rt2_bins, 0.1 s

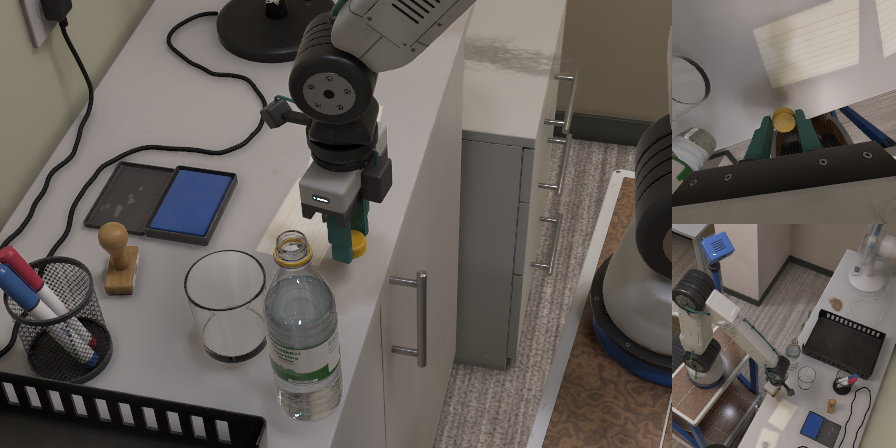R 574 34 49, -1 0 -100, -5 -100 0, 32. Camera 242 795 890, 29 -65 -70, -93 -36 -6

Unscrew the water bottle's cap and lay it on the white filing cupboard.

0 128 128 122 128 128 128 209
